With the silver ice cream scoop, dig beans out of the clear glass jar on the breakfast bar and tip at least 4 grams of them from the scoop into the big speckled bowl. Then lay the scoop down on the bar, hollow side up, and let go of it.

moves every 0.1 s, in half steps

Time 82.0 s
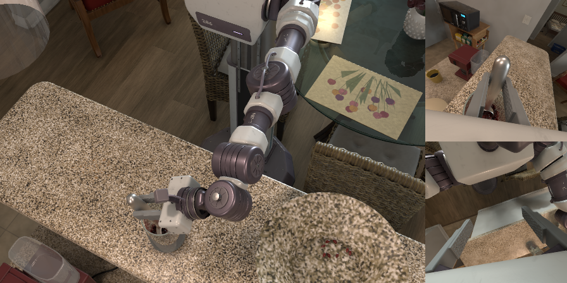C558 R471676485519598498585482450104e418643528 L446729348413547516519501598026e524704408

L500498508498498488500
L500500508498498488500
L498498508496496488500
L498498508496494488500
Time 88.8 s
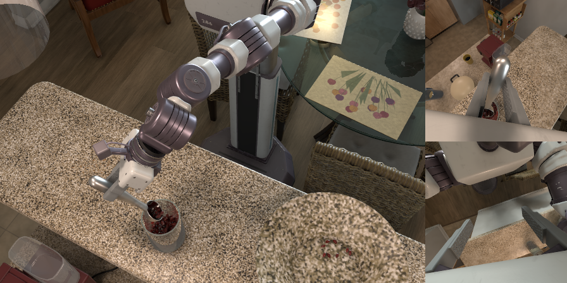C558 R470676485520598498585482450104e418643528 L436709347436574480491518598026e508685422

hold
hold
hold
hold
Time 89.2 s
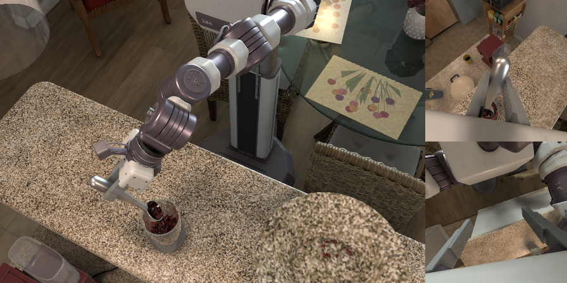C558 R470676485520598498585482450104e418643528 L436709347436574480491518598026e508685422

hold
hold
hold
hold
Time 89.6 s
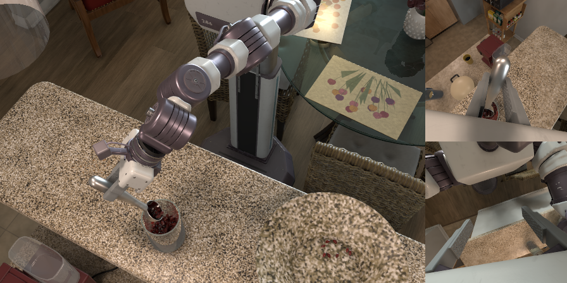C558 R470676485520598498585482450104e418643528 L436709347436574480491518598026e508685422

hold
hold
hold
hold
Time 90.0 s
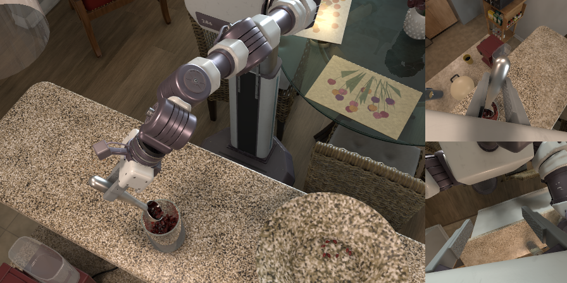C558 R470676485520598498585482450104e418643528 L436709347436574480491518598026e508685422

hold
hold
hold
hold
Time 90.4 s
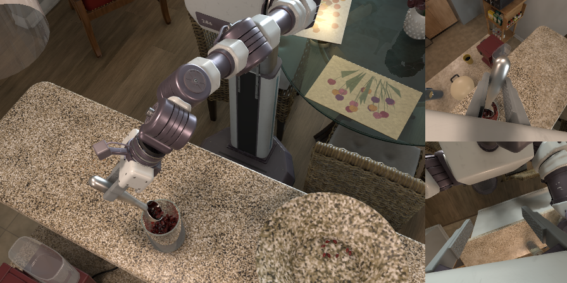C558 R470676485520598498585482450104e418643528 L436709347436574480491518598026e508685422

hold
hold
hold
hold
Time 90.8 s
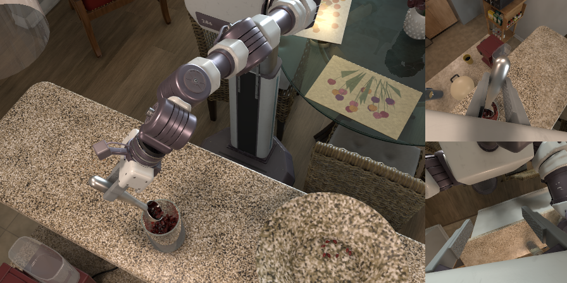C558 R470676485520598498585482450104e418643528 L436709347436574480491518598026e508685422

hold
hold
hold
hold
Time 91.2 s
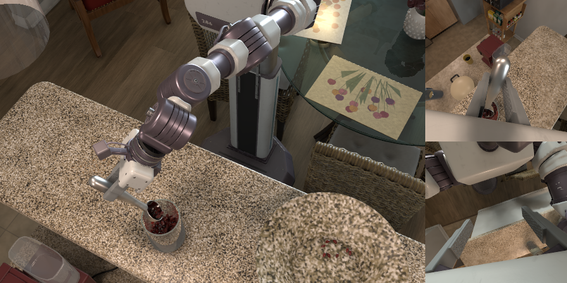C558 R470676485520598498585482450104e418643528 L436709347436574480491518598026e508685422

hold
hold
hold
L512500512500500498500
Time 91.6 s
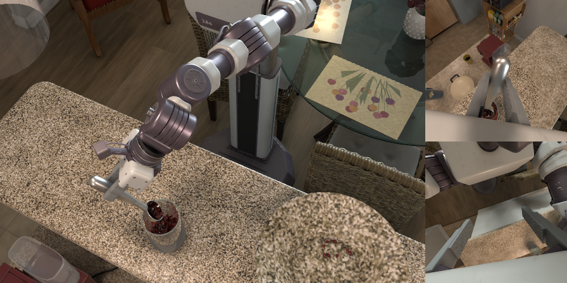C558 R470676485520598498585482450104e418643528 L436710347436575480491518598026e508685422

L520498520500498494500
L528496528498498488500
L535496535498498484500
L541498537500498484500e512468514
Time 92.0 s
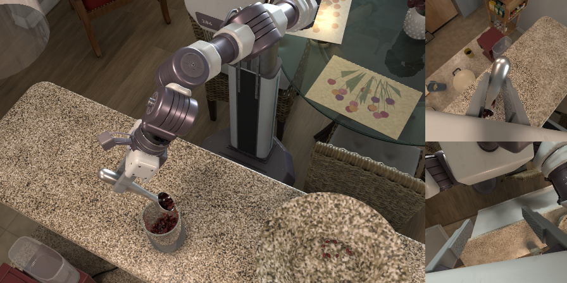C558 R470676485520598498585482450104e418643528 L441709352444580479491520598026e513677425

L545500535500498482500e512472514
L547502533500498480500e516470516
L551504531500498482500e518470514
L560504529500498482500e524470512
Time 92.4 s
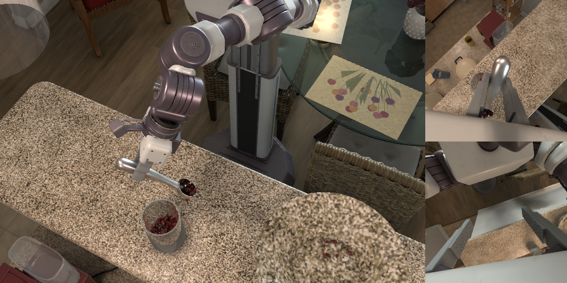C558 R470676485520598498585482450104e418643528 L451710358455587478492521598026e518668428

L570506527500500482500
L580510519500502482500
L586512509502504486500e534492497
L590518500502504488500e534506485
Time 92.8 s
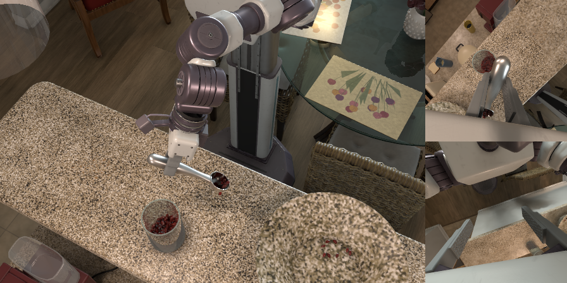C558 R471676485520598498585482450104e418643528 L468712360465591479496521598026e528662430

L594520492502506490500e538512479
L596522478500506494500e546514477
L595524468500506498500e548520475
L595526464500506502500e550524473
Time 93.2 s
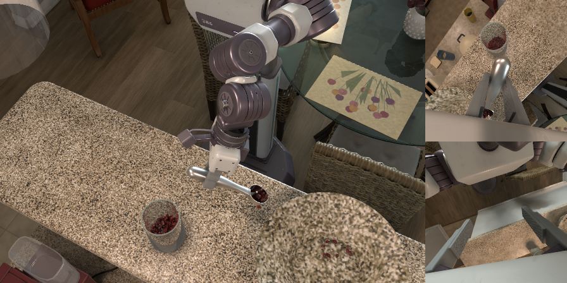C558 R470676485520598498585482450104e418643527 L489717354467592481502521598026e540665425

L593526464500506506500e556528473
L589522464502504516500e567540469
L583516461502504526500e573548469
L577512461499504534500
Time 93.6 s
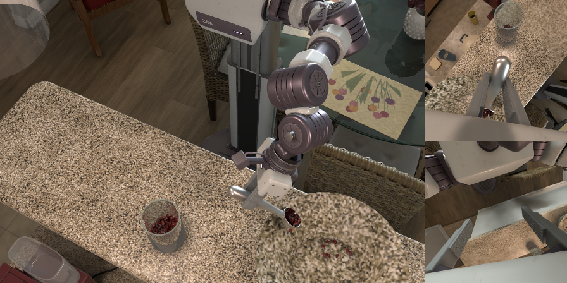C558 R471676485520598498585482450104e418643528 L507722345453586483502521598026e556672419

L569508467499504536500
L560504473499502538500
L554500479497502538500
L544498485495502538500
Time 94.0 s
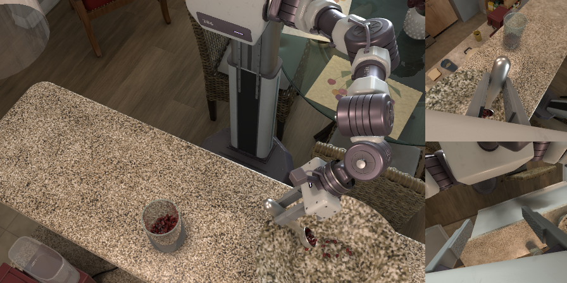C558 R471676485519598498585482450104e418643528 L521723338430569483498522598026e574683416

L538494491495502538500
L534492495495502538500
L532492497495502536500
L532492497497502538500
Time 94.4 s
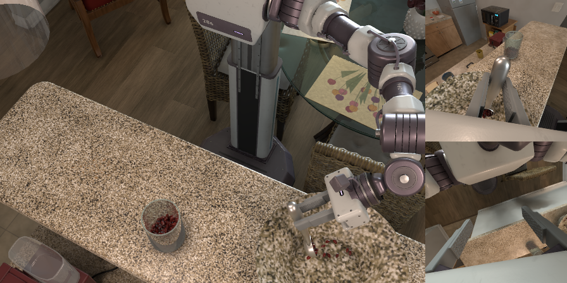C558 R471676485519598498585482450104e418643528 L529722336413546483494524597026e587695417

L534490499497502538500
L534488501495500538500
L534486503495500538500
L534486507495502538500
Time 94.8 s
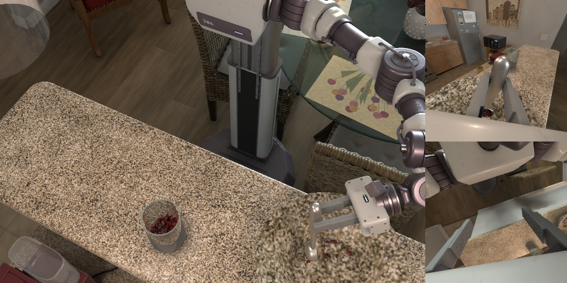C558 R471676485519598498585482450104e418643528 L537720335403519483488523596026e595707418

L534488509495502538500
L532488509495500538500
L530486509495500536500
L524488508496500528500
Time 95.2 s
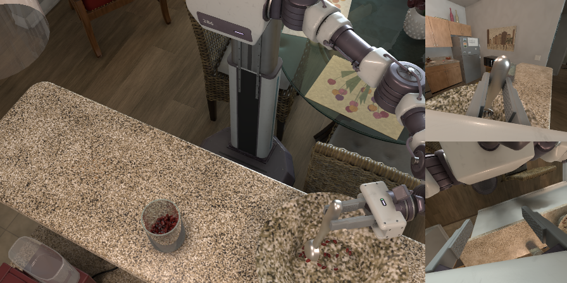C558 R471676485519598498585482450104e418643528 L544718335402493483482522596026e600721419

L516490508498500520500
L506494508498500512500
L498496508
hold
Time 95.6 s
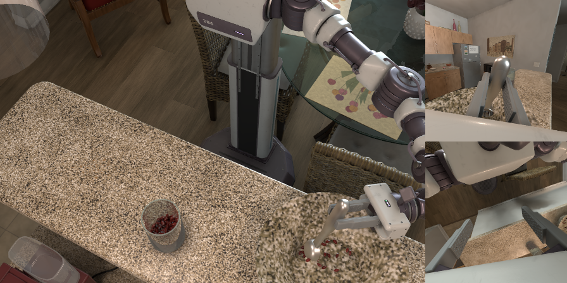C558 R471676485519598498585482450104e418643528 L546718336403485483480522596026e600725419

hold
hold
hold
L496496506
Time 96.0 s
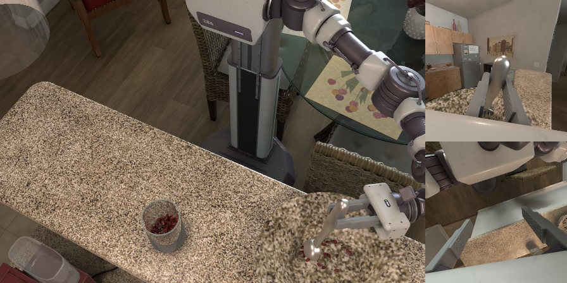C558 R471676485519598498585482450104e418643528 L546718336403485483480522596026e600725419

L494496508
hold
hold
L500496506
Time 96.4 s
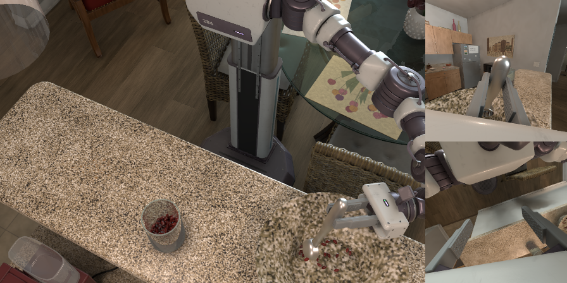C558 R471676485519598498585482450104e418643528 L545718336402485483480522596026e600725419

hold
hold
hold
hold
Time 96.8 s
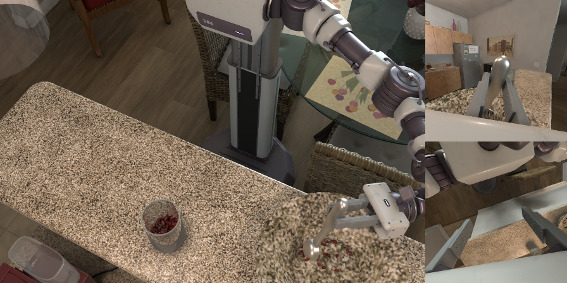C558 R471676485519598498585482450104e418643528 L545718336402485483480522596026e600725419

hold
hold
hold
hold
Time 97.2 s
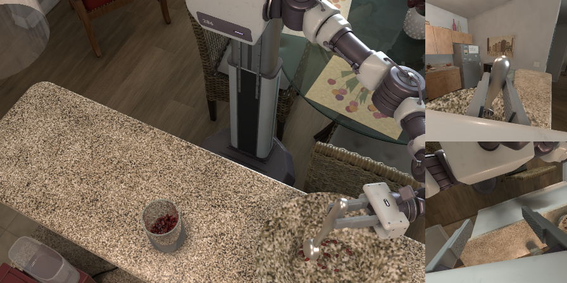C558 R471676485519598498585482450104e418643528 L545718336402485483480522596026e600725419

hold
hold
hold
hold
